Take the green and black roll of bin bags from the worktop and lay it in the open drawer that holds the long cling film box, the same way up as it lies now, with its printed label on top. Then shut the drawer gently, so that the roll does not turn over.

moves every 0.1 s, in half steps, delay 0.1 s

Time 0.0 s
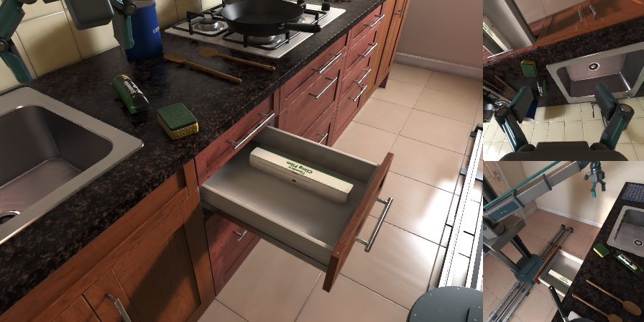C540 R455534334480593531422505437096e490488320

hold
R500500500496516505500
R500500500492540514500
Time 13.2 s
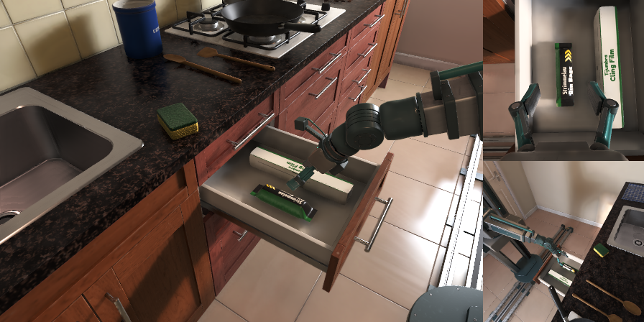C540 R534641401456584531557500582076e581583377

B500465535
R501498503 B498455546
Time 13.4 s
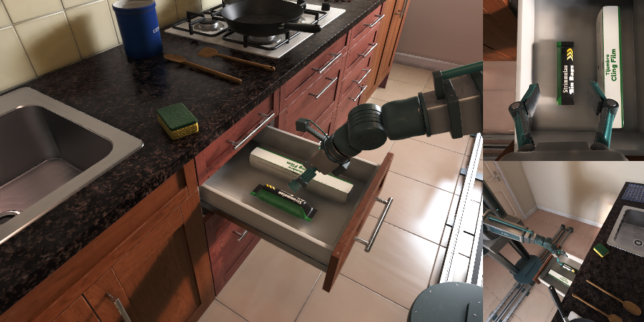C540 R535641400455584529553500585076e582583378

B496447554
R502498501 B494441560
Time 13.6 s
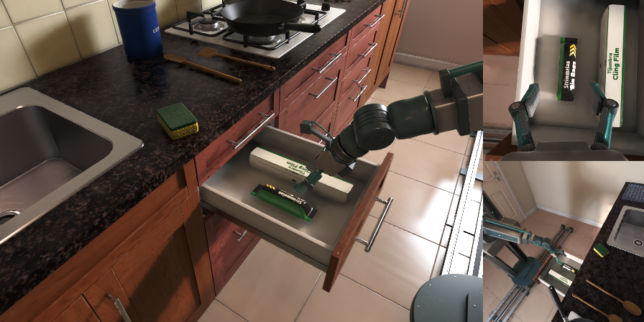C540 R537641397453584525547500588076e586583379

B491438563
B488437564
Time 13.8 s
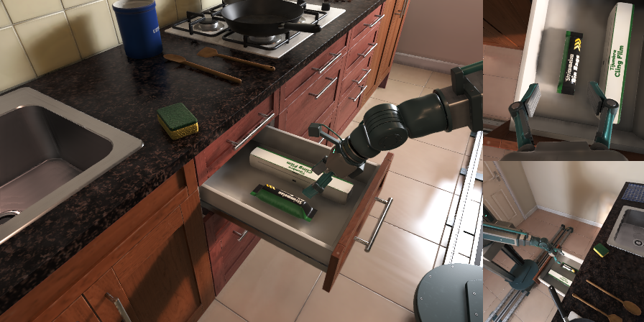C540 R542641394451584521539500592076e591583380

B485439563
B483444559
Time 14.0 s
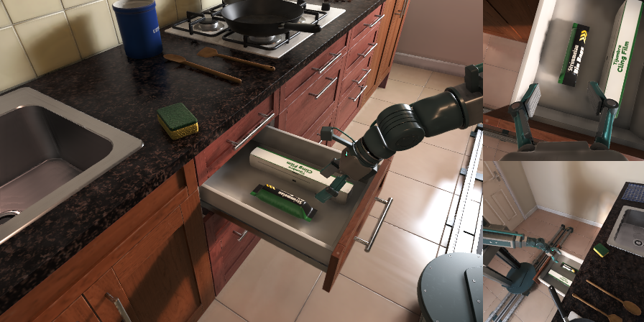C540 R548641391449584516529500596076e598583382

B483452552
B484461544
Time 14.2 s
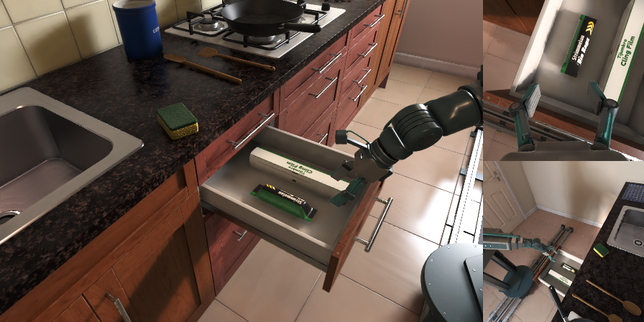C540 R555641388447584511521500598076e606583383

B487471534
B491481522
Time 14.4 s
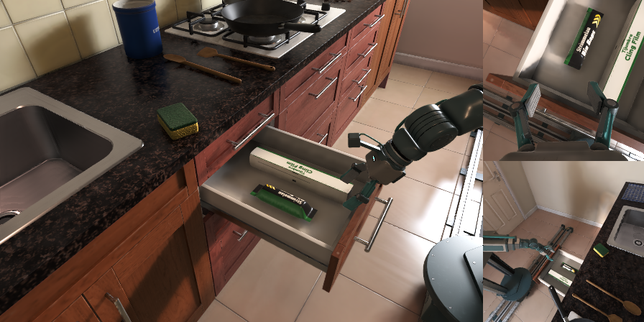C540 R561641385447584508514500599076e612583384

B496491510
hold
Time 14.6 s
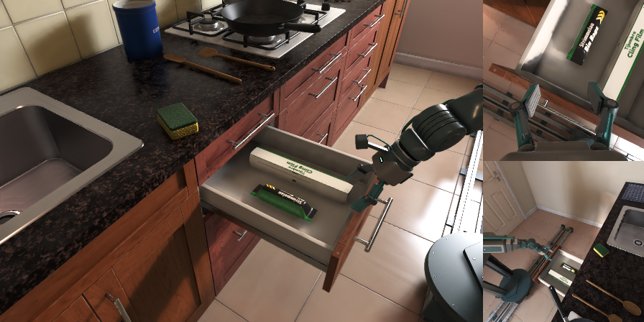C540 R563641384446584506512500599076e616583384

hold
hold
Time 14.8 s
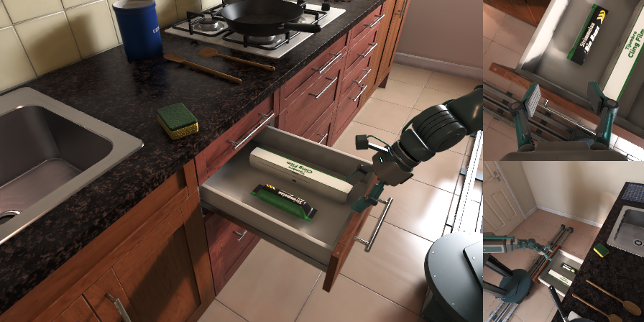C540 R563641384447584506511500599076e616583384

hold
hold
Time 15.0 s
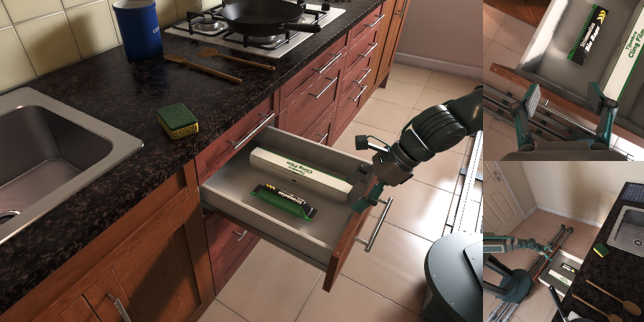C540 R563641384447584506512500599076e616583384

hold
R521502487499508497500
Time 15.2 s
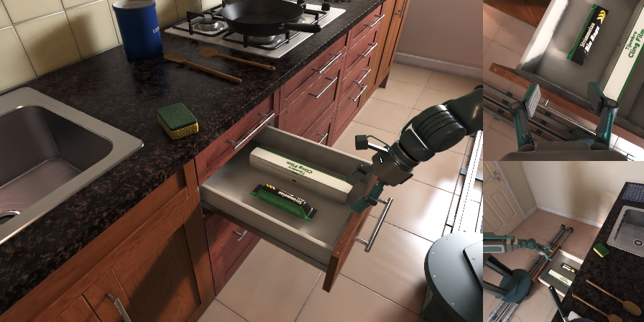C540 R563641384447584506512500599076e616583384

R542506472499518497500
R565510460498530495500
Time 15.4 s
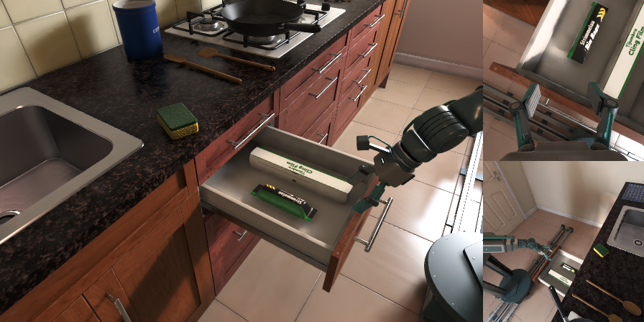C540 R565641382448585507514500599076e616583384

R573512455499538493500
R578522455497544492500
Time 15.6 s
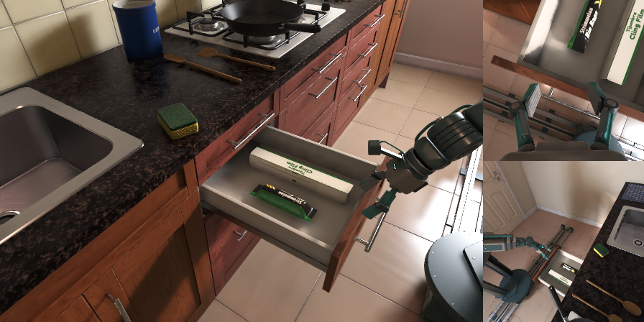C540 R571642379450586512524501597076e620583379

R576536458497546492500
R570556469497546492500
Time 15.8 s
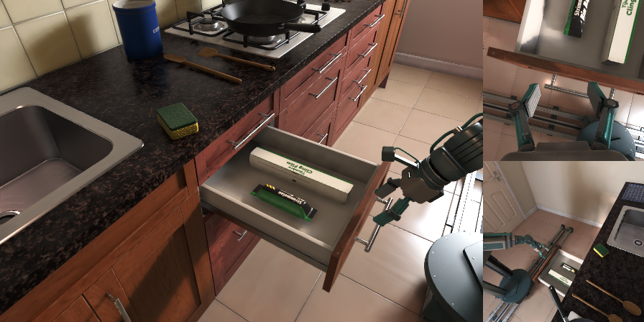C540 R578644375454587518537501593076e624583373

R561576480497542492500
R545598495496528494500
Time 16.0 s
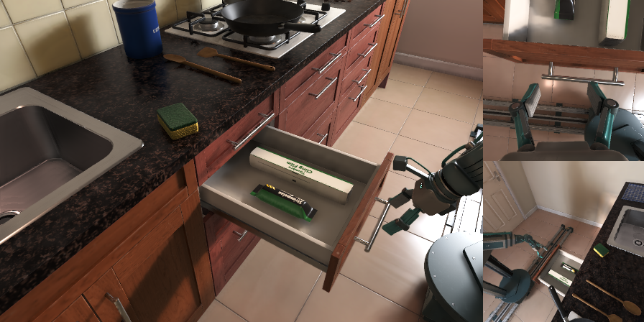C540 R584650372458588524550500587076e628586368

R532614507
R511608520499504497500
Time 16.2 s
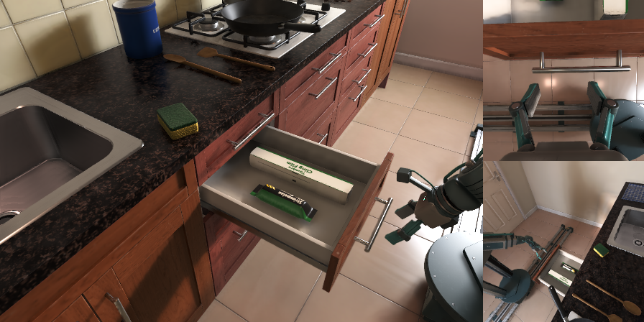C540 R588659372462589526557500582076e629593366

R493590527
R476556531
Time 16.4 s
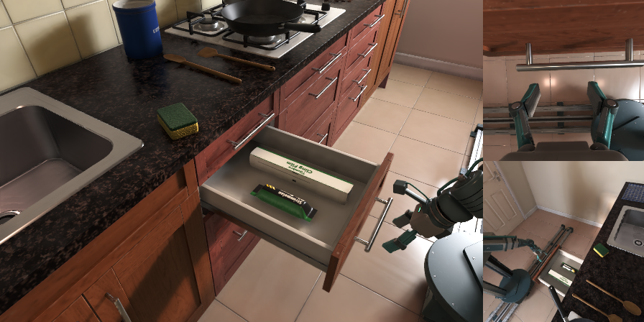C540 R589670374462589526558500582076e628605367

R464528533
R458510532
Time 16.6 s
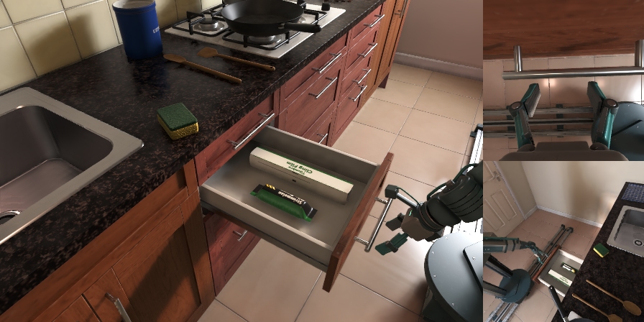C540 R587673376463589526558500582076e627607368

R454502533
R444500539502500501500
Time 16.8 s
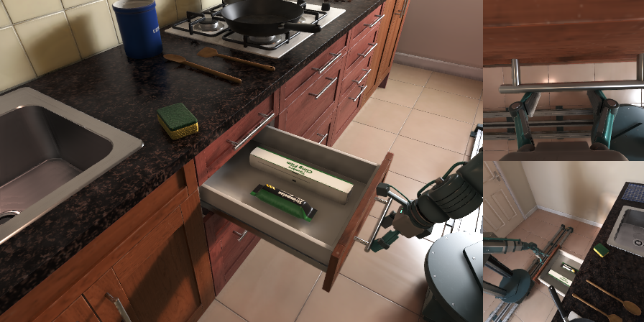C540 R583674379463589526557500582076e624608371

R432500547501500503500
R423500554
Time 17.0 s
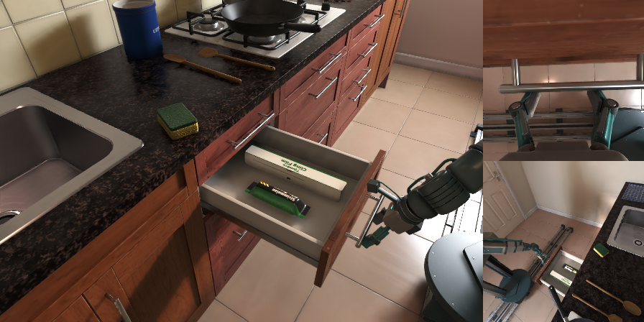C540 R576674384462589526557500582076e617609375

R417500558501500503500
R416500560
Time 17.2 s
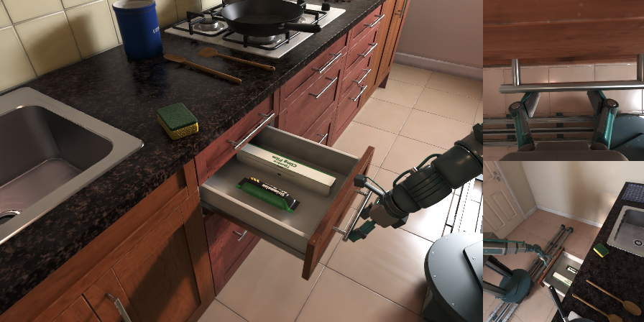C540 R571674388462589526557500582076e614609377

R414500559
R416500560503500503500
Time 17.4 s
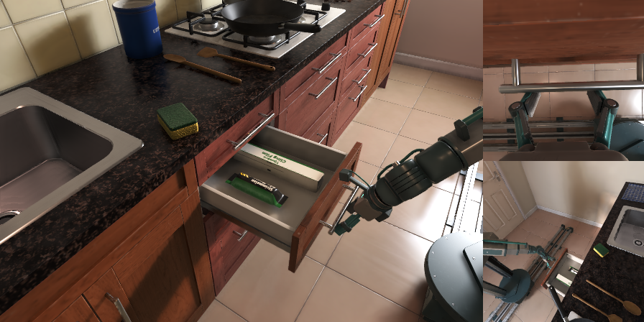C540 R563674393462588526557500582076e607610381

R416500560
R416500560
